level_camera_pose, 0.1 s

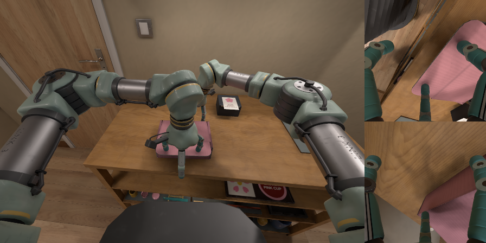R 31 437 552, -31 93 22, 2 24 -97, 142, tips 0 -82 147, 71 41 147, -71 41 147. L -1 396 268, 0 100 0, -85 0 52, 109, tips 0 63 146, 55 -31 146, -54 -31 147. Base. Head 1 42. Camera 529, 0 67 74, 100 0 0
R508609388469593522502524403142t500500500i500500500m500500500 L500599317500600500415500552109t500500500i500500500m500500500 B500500500 E500500

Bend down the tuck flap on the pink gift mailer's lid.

R508610387469593522502524403142i500499500m500499501 Li500499501m502500500
